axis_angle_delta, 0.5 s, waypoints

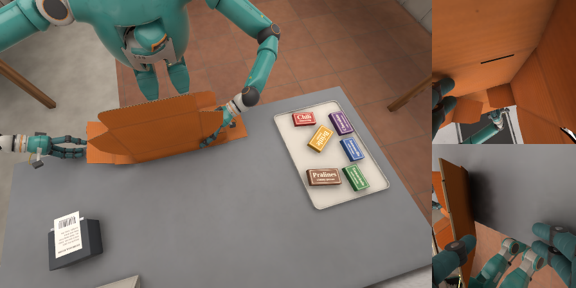R 443 -335 54, 1 76 -65, 0 -65 -76, 64, tips 0 -41 145, 12 40 147, -12 40 147. L 499 113 45, 16 -87 -46, 95 0 32, 112, tips 0 65 145, 12 -64 146, -12 -64 147. Base. Camera 862 90 753, -39 9 -92, 26 96 -1

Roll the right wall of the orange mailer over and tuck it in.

right position: 0.4 10.6 2.3; rotation: 1.00 -0.04 0.02 3.5; gripper: 6.4; thumb: 0.0 0.0 0.0; index: 0.0 0.0 0.0; middle: 0.0 0.0 0.0
left position: -0.2 0.1 -0.9; rotation: 0.10 0.99 -0.05 0.2; gripper: 11.1; thumb: 0.0 -0.2 0.1; index: 0.0 -0.3 0.0; middle: 0.0 0.0 0.0
base: 0.0 0.0 0.0
